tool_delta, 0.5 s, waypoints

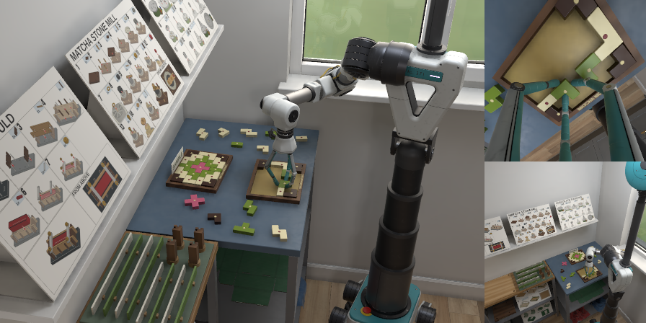R 149 1295 1822, 1 100 -1, 100 -1 8, 28, tips 0 -21 199, 18 11 200, -17 10 200. Base. Camera 2198, 0 55 83, 100 0 0

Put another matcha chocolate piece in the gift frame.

R500499491500501500510t500496500i504502500m495503500 B500500501
